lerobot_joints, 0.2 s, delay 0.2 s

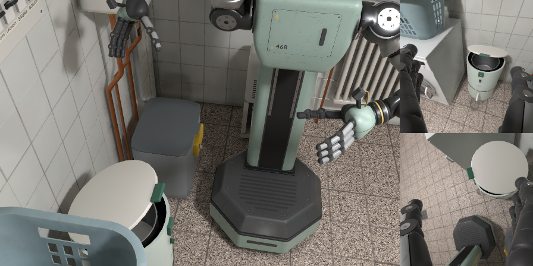R joints 162 -2 83 132 80 35 -110, 318 -469 1158, 64 16 -75, -20 -91 -37, 126, tips 0 -75 145, 23 74 147, 0 74 147, -23 74 147. L joints 42 42 -18 125 -63 3 163, 513 31 1102, 31 -91 -28, -95 -30 -10, 126, tips 0 76 145, 23 -74 147, 0 -74 147, -23 -74 147. Torso joints 659. Camera 1249 -125 1811, -69 -12 -71, -17 99 0
{"right_j1.pos": 162.4, "right_j2.pos": -1.8, "right_j3.pos": 83.0, "right_j4.pos": 132.4, "right_j5.pos": 80.1, "right_j6.pos": 34.9, "right_j7.pos": -110.0, "right_grip.pos": 100, "right_thumb_x.pos": 0.0, "right_thumb_y.pos": -75.3, "right_thumb_z.pos": 145.1, "right_index_x.pos": 23.0, "right_index_y.pos": 73.6, "right_index_z.pos": 146.8, "right_middle_x.pos": 0.0, "right_middle_y.pos": 73.6, "right_middle_z.pos": 146.8, "right_ring_x.pos": -23.0, "right_ring_y.pos": 73.6, "right_ring_z.pos": 146.8, "left_j1.pos": 42.3, "left_j2.pos": 42.3, "left_j3.pos": -18.5, "left_j4.pos": 125.4, "left_j5.pos": -63.2, "left_j6.pos": 2.6, "left_j7.pos": 162.8, "left_grip.pos": 100, "left_thumb_x.pos": 0.0, "left_thumb_y.pos": 75.7, "left_thumb_z.pos": 144.9, "left_index_x.pos": 23.0, "left_index_y.pos": -74.1, "left_index_z.pos": 146.5, "left_middle_x.pos": 0.0, "left_middle_y.pos": -74.1, "left_middle_z.pos": 146.5, "left_ring_x.pos": -23.0, "left_ring_y.pos": -74.1, "left_ring_z.pos": 146.5, "t1.pos": 658.6}

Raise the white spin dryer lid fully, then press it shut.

{"right_j1.pos": 161.9, "right_j2.pos": -2.2, "right_j3.pos": 85.5, "right_j4.pos": 133.4, "right_j5.pos": 76.5, "right_j6.pos": 30.7, "right_j7.pos": -109.6, "right_grip.pos": 96, "right_thumb_x.pos": 0.0, "right_thumb_y.pos": -68.3, "right_thumb_z.pos": 145.1, "right_index_x.pos": 23.0, "right_index_y.pos": 66.6, "right_index_z.pos": 146.8, "right_middle_x.pos": 0.0, "right_middle_y.pos": 66.6, "right_middle_z.pos": 146.8, "right_ring_x.pos": -23.0, "right_ring_y.pos": 66.6, "right_ring_z.pos": 146.8, "left_j1.pos": 42.4, "left_j2.pos": 42.2, "left_j3.pos": -18.6, "left_j4.pos": 125.2, "left_j5.pos": -63.2, "left_j6.pos": 2.5, "left_j7.pos": 162.7, "left_grip.pos": 100, "left_thumb_x.pos": 0.0, "left_thumb_y.pos": 75.7, "left_thumb_z.pos": 144.9, "left_index_x.pos": 23.0, "left_index_y.pos": -74.1, "left_index_z.pos": 146.5, "left_middle_x.pos": 0.0, "left_middle_y.pos": -74.1, "left_middle_z.pos": 146.5, "left_ring_x.pos": -23.0, "left_ring_y.pos": -74.1, "left_ring_z.pos": 146.5, "t1.pos": 659.2}
